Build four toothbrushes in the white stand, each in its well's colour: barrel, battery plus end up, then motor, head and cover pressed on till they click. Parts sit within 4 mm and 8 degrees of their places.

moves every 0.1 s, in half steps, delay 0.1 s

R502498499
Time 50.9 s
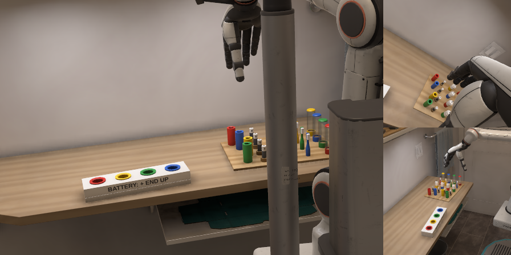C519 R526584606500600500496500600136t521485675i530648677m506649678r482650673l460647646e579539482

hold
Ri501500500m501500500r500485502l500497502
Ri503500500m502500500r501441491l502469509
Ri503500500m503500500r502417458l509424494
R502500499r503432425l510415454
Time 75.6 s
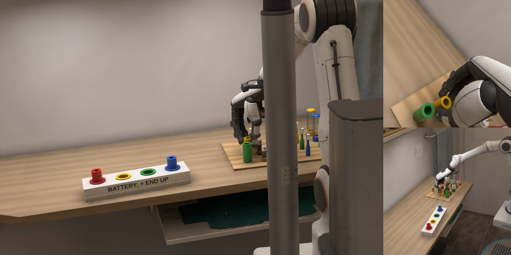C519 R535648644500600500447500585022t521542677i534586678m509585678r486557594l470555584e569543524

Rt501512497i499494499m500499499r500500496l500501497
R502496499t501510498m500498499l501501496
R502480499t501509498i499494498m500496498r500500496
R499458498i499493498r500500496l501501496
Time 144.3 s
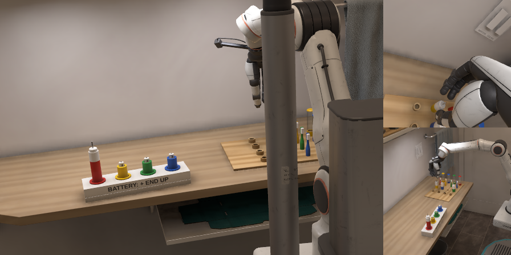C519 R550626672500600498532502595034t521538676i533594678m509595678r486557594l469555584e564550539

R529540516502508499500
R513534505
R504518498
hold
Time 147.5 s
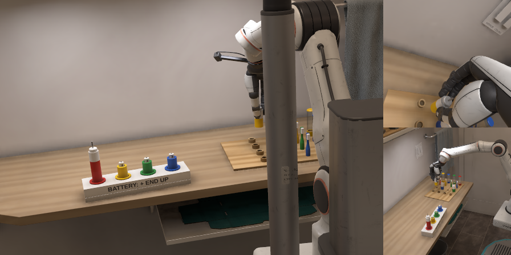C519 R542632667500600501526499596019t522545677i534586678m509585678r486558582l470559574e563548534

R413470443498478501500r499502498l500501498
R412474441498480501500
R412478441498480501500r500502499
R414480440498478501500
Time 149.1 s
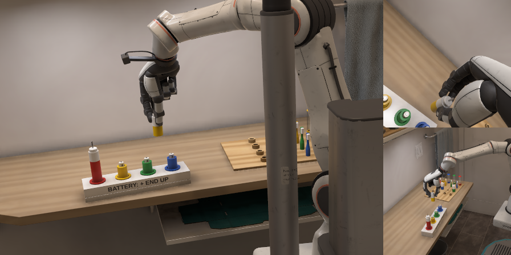C519 R464617616501600500462500593019t522545676i534586677m509585678r486561580l469560572e554542514

R412504441499478503500
R416514444499480503500
R434526455499484503500
R453536468499488503500
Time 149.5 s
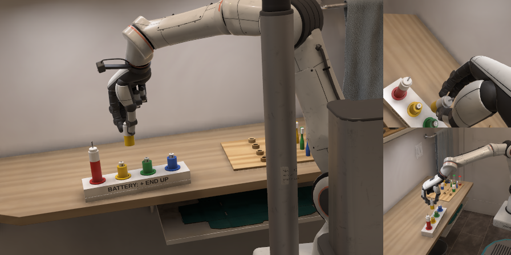C519 R446620604501600501449500586019t522545676i534586677m509585678r486561580l469560572e548544514

R477540482
R494534492499498503500
R501520497
R503504501
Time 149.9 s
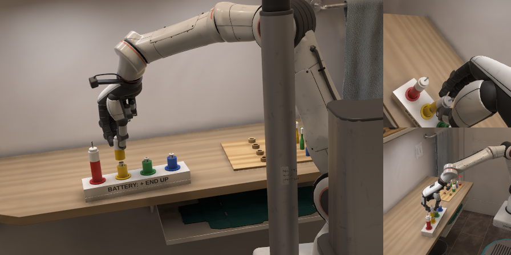C519 R442628601501600500446500584019t522545676i534586677m509585678r486561580l469560572e546545515

hold
hold
R504500500
R504504500
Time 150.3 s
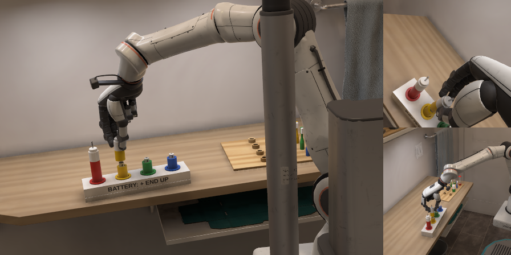C519 R442628601500600500447500585019t522545676i534586677m509585678r486561580l469560572e546545515

R504508500
R504512498
R501514497
R499514498
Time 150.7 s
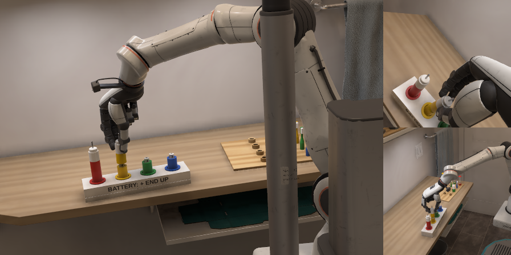C519 R443630602500600500447500585019t522545676i534586677m509585678r486561580l469560572e546545515

R501508497
hold
hold
R502498499
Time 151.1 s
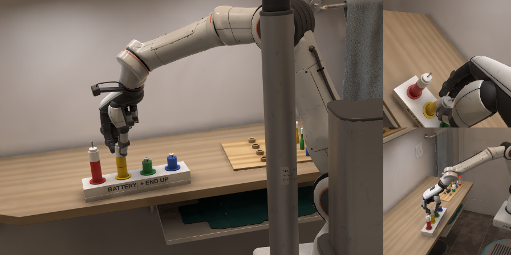C519 R442632601500600500447500585019t522545676i534586677m509585678r486561580l469560572e545545516

Rt500514496i499495499m500491496l500499501
R502504499t501526491i498489497m499485493r500500501l501499502
R504510498t502535487i497484495m499481491l501499501
R504516498m499481491r500501500l501500500
R504522498r499501499
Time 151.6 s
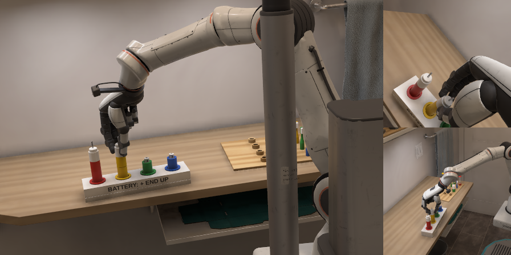C519 R442633602500600500447500584017t521546676i533585677m509585677r486560581l469559573e545545516

R505528496t503535487m499481491l500501499
R505534496t504535486i498484494m499482492r500500499
R505538498
R507542497
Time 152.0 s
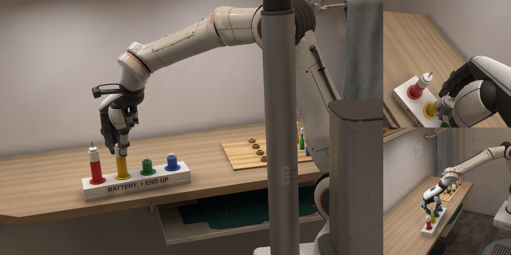C519 R442633601499600501446499584017t521546676i533585677m509584677r485561580l469560572e545545516

hold
hold
hold
R505530498
R504520498t503526491i497488496m500487495
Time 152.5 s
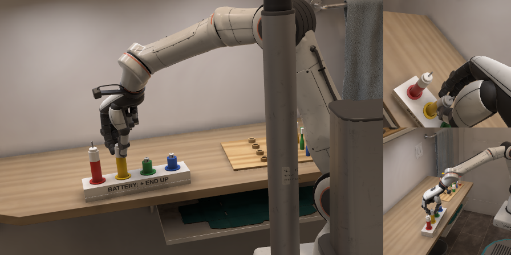C519 R442633602499600501446498584016t522546675i534584677m508584677r486561580l469560572e545545516

R504510498t501509498i499496499m500495499
R504504498t500499500i500501500m499500500
R502502499i500501500m500501500
Rt500499500i500502500m500502500
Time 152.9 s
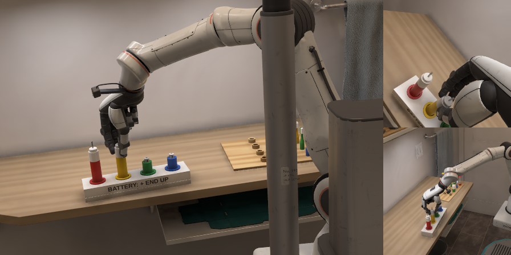C519 R442633601500600500447500585019t522544676i534585677m508585677r486561580l469560572e545545516

Rt500499500i500502500m500502500
R504498498t500498500i500502500m500502500
R504480498t500495500i500507500m500508500r500497504l501497503
R502460499r500496505l500498504
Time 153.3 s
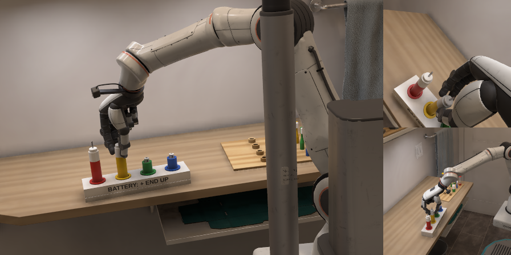C519 R442633601500600500447500585023t521543676i534587677m508588677r486561580l469560572e545545516

R502442499m500505500r500498509l501497508
R504436500r500499507l501500505
R512450503i499501501r500499505l501500503
R525474506500502500500t500500501r500500503l500500502
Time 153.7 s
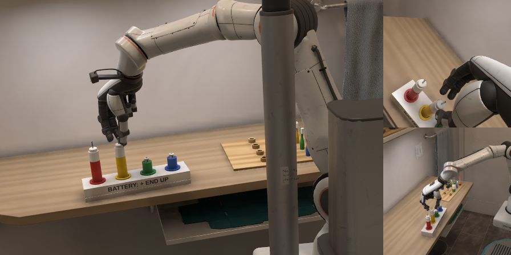C519 R442622602500600500447500585034t521538676i534594677m508595677r486557589l469556580e547544514

R549490511500506500500r500500503l500500502
R574496517500510500500r500500503l500500502
R593500522500512500500l501500502
R600502523499512498500
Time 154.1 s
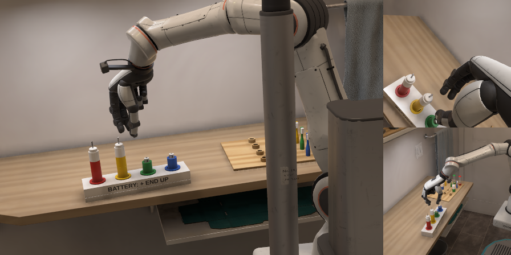C519 R455619605500600500451500587035t521538677i533595678m508595677r486557593l469556582e555541511

R604502526499512498500l501499502
R606502527499512498500
R605502525499514498500
R605502525501514497500
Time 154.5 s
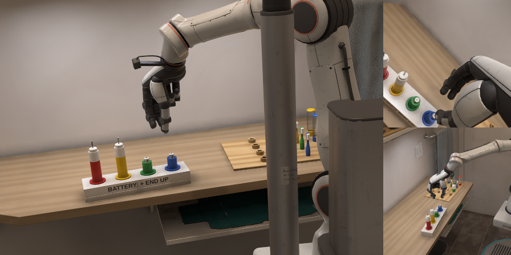C519 R474620610499600500458500591035t521538677i533595678m508595677r486557594l470556584e562540506

R605502525501512497500
R604502526499512498500
R606502527501514497500
R604502526501514497500
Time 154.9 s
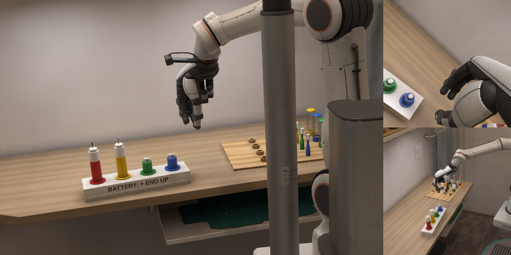C519 R500620617499600499469500595035t521538677i533595678m508595677r486557594l470555584e570538500

R605502525501514497500
R604502528501512497500
R604502526499512498500
R604502526500514500500
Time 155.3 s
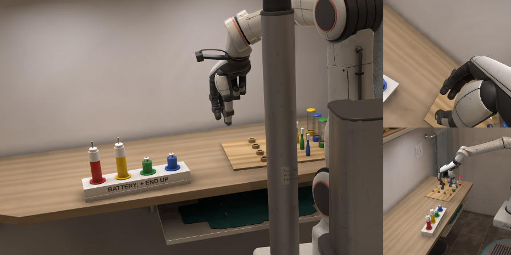C519 R520621622500600500477500597035t521538677i533595678m508595677r486557594l470555584e572538497

R606504527502514499500
R606508527501512497500
R601516525501512497500
R598524524501514497500
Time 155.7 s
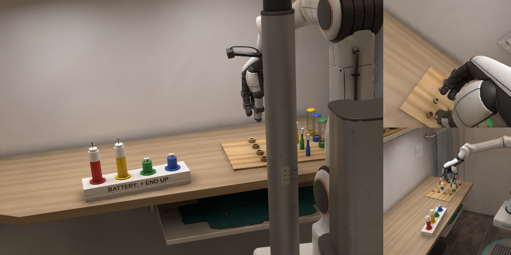C519 R546623629499600500488500599035t521538677i533595678m508595677r486557594l470555584e572538497

R583534520501512497500
R565544517501508497500
R539544509
R516538502
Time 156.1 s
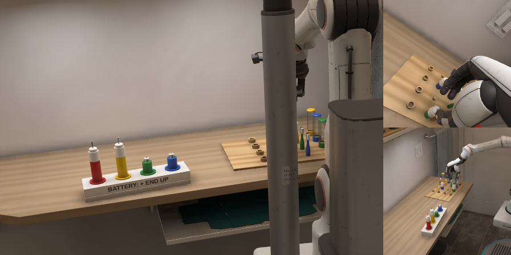C519 R561630633499600500495500600035t521538677i533595678m508595677r486557594l470555584e572538500

R504520498
R500506500
hold
hold
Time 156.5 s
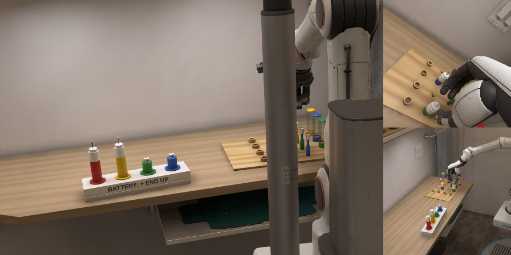C519 R563635633500600500495500600035t521538677i533595678m508595677r486557594l470555584e572539502

R499510498500502500500
R497522499
R499532498
R499536498
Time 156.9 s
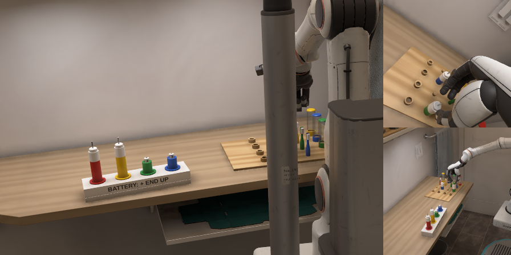C519 R563637633500600500496500600035t521538677i533595678m508595677r486557594l470555584e572539503

R501540497
R501540497t500504500i500496500m501498501
R502532499t500506500i500494500m501496501
R501522497t500506500i500494500m500495500
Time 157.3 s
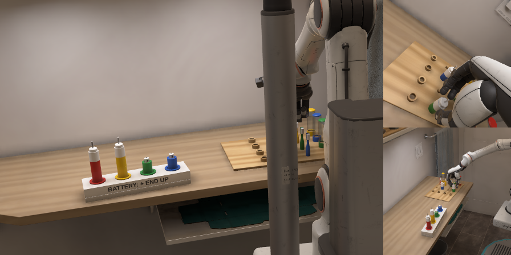C519 R563646633500600500496500600033t521539677i533594678m509594678r486557594l470555584e572539506

R501508497t500505500i500494500m500494500
Rt500505500i500494500m500494500
Rt500500499i500499500m500495500
Rt500503499i500497499m500499499
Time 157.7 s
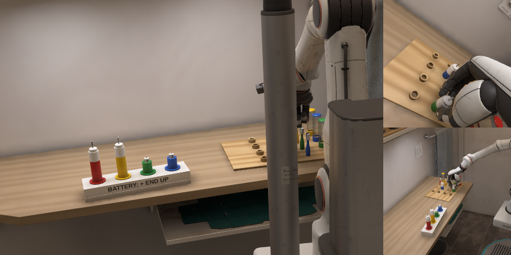C519 R563649633500600500496500600021t521545677i534587679m509588679r486557594l470555584e572539508

Rt501508498i499495498m500498498r500501499l500500499
Rt501513497i499493498m500496498r500500496l500500496
Rt501511497i499494498r500500496l501501496
Rr500500496l501501496
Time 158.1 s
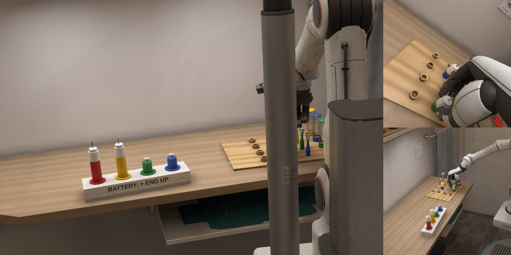C519 R563649633500600500496500600020t521545677i534586678m509587678r486557591l470556582e572539507

R500496500r500500496l501501496
R500482500r500500496
R499464498t501511497r500501496l500501497
R489450496500498500500i499494498r499501496l500501497
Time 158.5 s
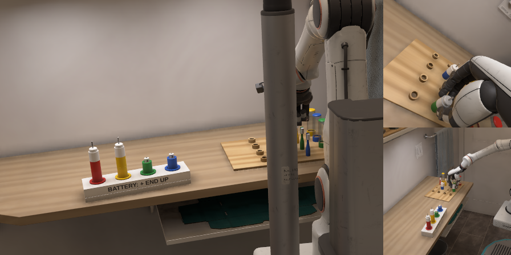C519 R563648633500600500496500600019t521546677i534586678m509587678r486557587l470557578e572539507

R474446492500494500500m499495498r499501496l500501497
R447446484500492500500i499493498r499501496l500501497
R425450479498490501500t502512497
R412458476498486501500t502513497r500502498l500501498
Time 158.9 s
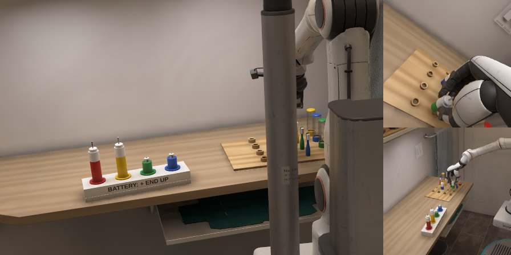C519 R556637632500600501492499600019t521546676i534586678m509587678r486558582l469558574e572538501

R408464476500486500500m500494498
R405468474500486500500r500502499
R404472473498486501500i498492498r499502499
R403476473499484503500
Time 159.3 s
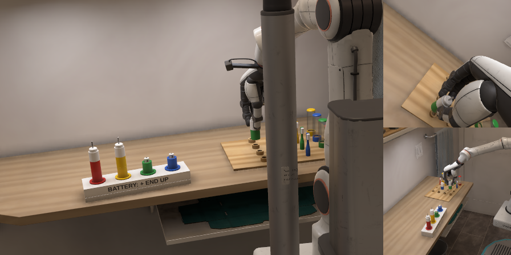C519 R534628626501600501481500598019t521546677i534586678m509587678r486560580l469559572e572538497

R405476474499484503500
R403478473499484503500
R402478472499486503500
R402480472499486503500
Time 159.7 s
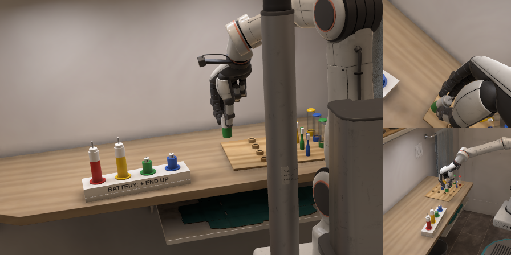C519 R515623621501600501472500596019t521546677i534586679m509586678r485561579l469559572e571538498

R403480473499486503500
R405484474499484503500
R403486473499484503500
R402488472499484503500
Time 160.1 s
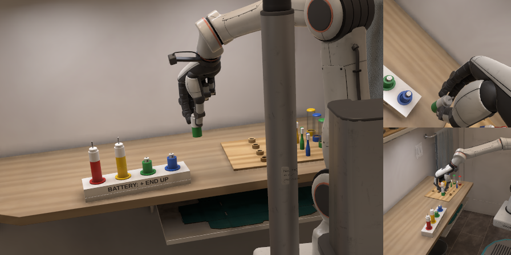C519 R494619615501600500461500592019t521546677i534586679m509586678r485561579l469559572e568539502

R402494472499486503500
R405502474499486503500
R410510475499486503500
R432522480499488503500
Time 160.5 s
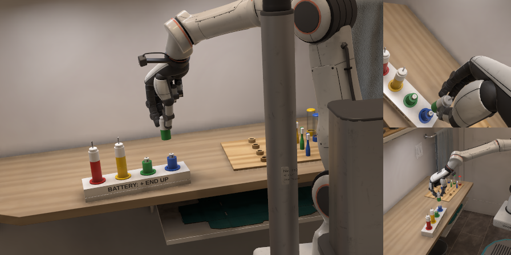C519 R469618608501600500450501587019t521546677i534586679m509586678r485561579l469559572e559540509

R455534487
R477538493500496504500
R494532496
R504518498501500502500
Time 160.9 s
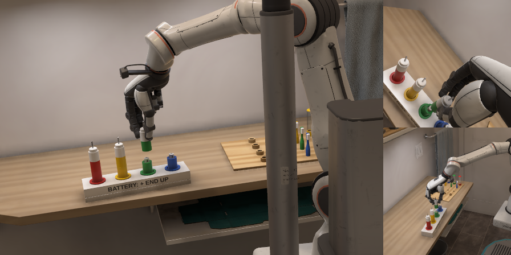C519 R460625606501600500446501584019t521546677i534586679m509586678r485561579l469559572e556541511

hold
hold
hold
R500502500
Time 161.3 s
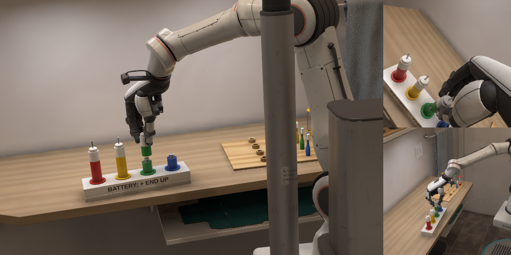C519 R460627606500600500446500584019t521546677i534586679m509586678r485561579l469559572e556541511

R496508502
R497512499
R502512499
R504514498
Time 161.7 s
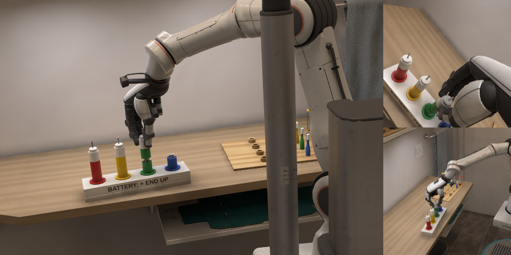C519 R459630606500600500446500584019t521546677i534586679m509586678r485561579l469559572e555542512

R504514498
R504508498
hold
R502498499
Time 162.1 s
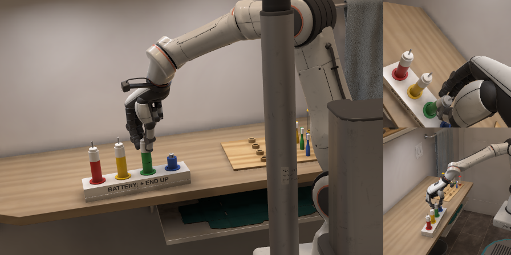C519 R460632606500600500446500584019t521546677i534586679m509586678r485561579l469559572e555542512

hold
R502500499t501517495i499491497m500493497l501500501
R502504499t503528491i498485495m499488495r500500501l501499502
R504510498t504537486i497481493m499483493
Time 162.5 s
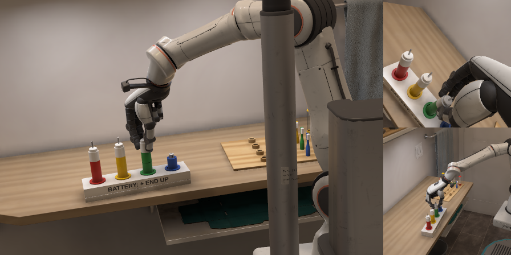C519 R459632606500600500446500584018t521546677i534585678m509586678r485561580l469559573e555542512

R503516497t505537485i496481493m499483492l501500500
R503522497i496480493r500501499l500501499
R505528496
R505532496i496481493
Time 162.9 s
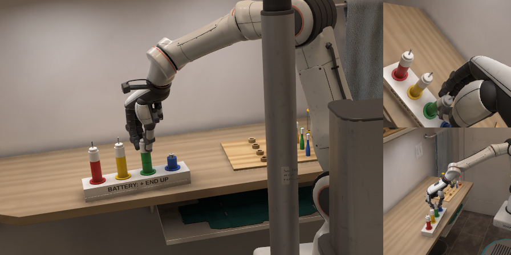C519 R459633606500600501446499584016t521547676i534585678m509586677r486561580l469559573e555542512

R506538495
R507542497
R507542497
hold
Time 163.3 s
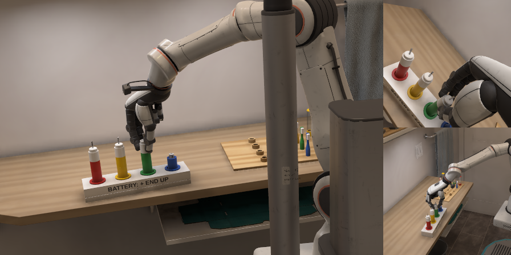C519 R459633606499600502446498584016t521547676i534585678m509586677r486561580l468560572e555542512

hold
R505530498
R504520498t503528490i498486495m499487495
R504510498t501510498i499495499m500495499
R504502498t500499500i500501500m500501500
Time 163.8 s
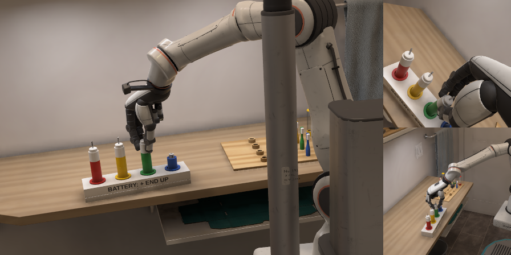C519 R459633606499600501446499584017t521547676i534585678m508586677r486561580l468560572e555542512

R504502500t500499500
R503502501t500499499i500502499m500502499
Rt500499500i500502500m500502500
R504496498t500499500i499503500m500503500
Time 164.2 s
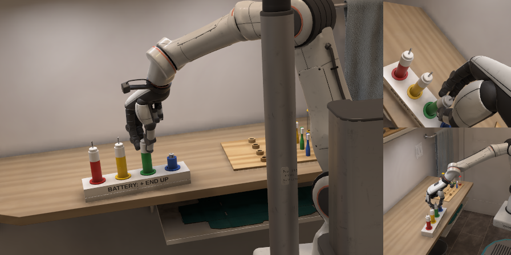C519 R459633606500600500446500584021t520544676i534587678m508587677r486561580l468560572e554542512

R504480498t501494500i499508500m500507500r500497504l501497503
R502460499i500506500m500505500r500498504l500498504
R502442499r500498509l501497508
R504436498r500499507l501500505
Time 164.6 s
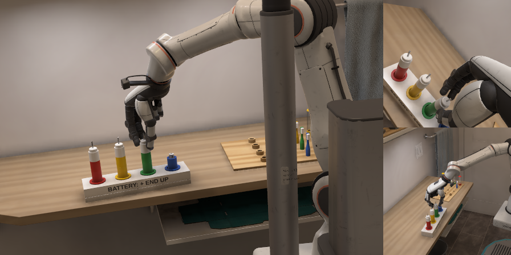C519 R460628606500600500446500584034t521539676i534594678m508594677r486559584l468557576e556541511

R511452504m501501501r500500505l501500503
R523474512500504500500r500500503l501500502
R546492525500508500500t500500501r500500503l500500502
R568498535500510500500l500500502
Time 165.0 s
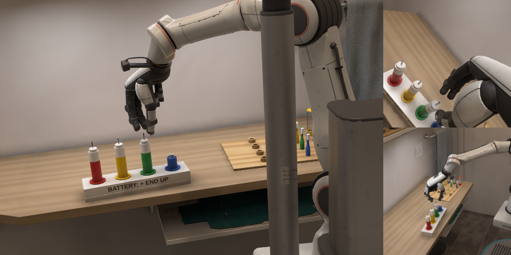C519 R462619608500600500447500585035t521538676i534594678m509595678r486558590l469557581e557541510

R586500545500512500500r500499502l500500502
R593502550500514500500
R595504551500514500500r500499501l501499501
R597502551500514500500l501499501
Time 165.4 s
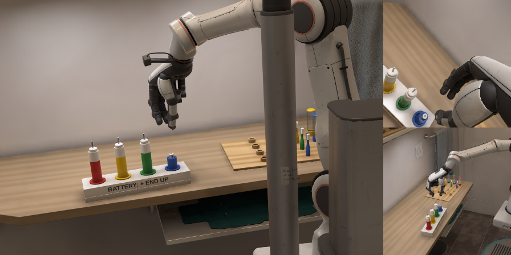C519 R479619617500600500455500589035t521538677i534594678m509595678r486557593l469556583e562540509

R597502551502514499500
R595502550501514497500
R595504550501516497500
R595504551501516497500
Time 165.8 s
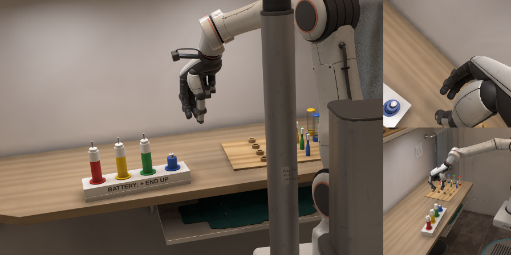C519 R502620630499600499466500594035t521538677i534594678m509595678r486557594l470555584e565540510

R595504551502514499500
R595502551500514500500
R595502550501514497500
R595504550501516497500
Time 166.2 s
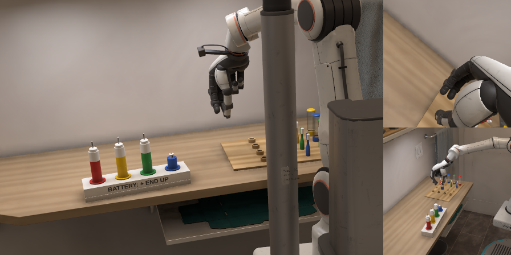C519 R523621642499600499476500597035t521538677i534594678m509595678r486557594l470555584e567541514

R595508550502516499500
R595510551502514499500
R593516550501514497500
R589522548501514497500
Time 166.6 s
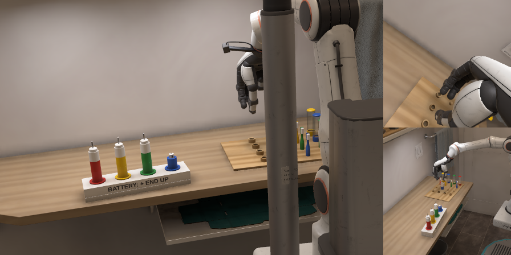C519 R541623652499600499486501599035t521538677i534594678m509595678r486557594l470555584e569542519

R577534540502512499500
R560542530502510499500
R534542518
R513534505
